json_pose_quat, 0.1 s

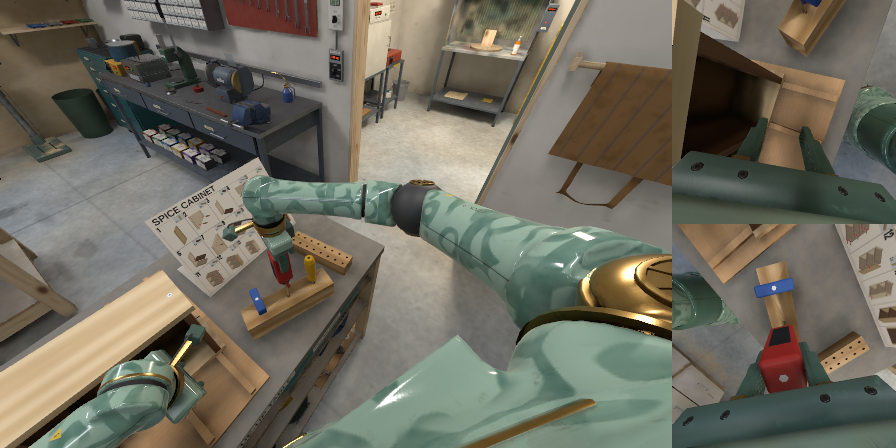R 496 -116 1104, 0 0 -100, 100 6 0, 42. L 361 143 1045, 38 -1 -92, -84 -41 -35, 45. Base. Head -30 45. Camera 86 -41 1628, 61 -35 -71, -50 -87 0
{"right": {"position": [0.496, -0.116, 1.104], "rotation": [0.001, 0.687, 0.727, -0.001], "gripper": 0.042}, "left": {"position": [0.361, 0.143, 1.045], "rotation": [0.103, -0.822, 0.535, -0.166], "gripper": 0.045}, "base": [0.000, 0.000, 0.000], "head": [-0.525, 0.786]}

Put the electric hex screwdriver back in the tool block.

{"right": {"position": [0.496, -0.115, 1.091], "rotation": [0.002, 0.687, 0.726, -0.001], "gripper": 0.001}, "head": [-0.522, 0.785]}
